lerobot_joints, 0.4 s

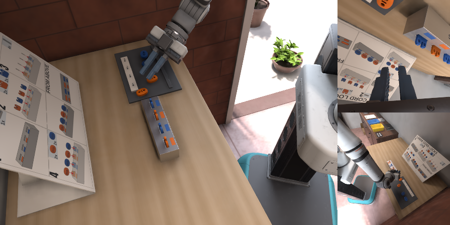R joints 115 42 111 80 58 8, 6 -553 130, 71 -46 -53, 31 89 -34, 14. Torso joints 501. Base. Camera 542 -318 664, -60 -20 -78, -26 97 -5
{"j1.pos": 115.2, "j2.pos": 42.3, "j3.pos": 110.6, "j4.pos": 80.1, "j5.pos": 58.3, "j6.pos": 8.4, "grip.pos": 12, "t1.pos": 500.9, "forward.pos": 0.0, "left.pos": 0.0, "turn_left.pos": 0.0}

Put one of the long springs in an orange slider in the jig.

{"j1.pos": 111.7, "j2.pos": 44.5, "j3.pos": 97.1, "j4.pos": 56.4, "j5.pos": 54.2, "j6.pos": 9.6, "grip.pos": 12, "t1.pos": 500.9, "forward.pos": 0.3, "left.pos": 0.0, "turn_left.pos": 0.0}
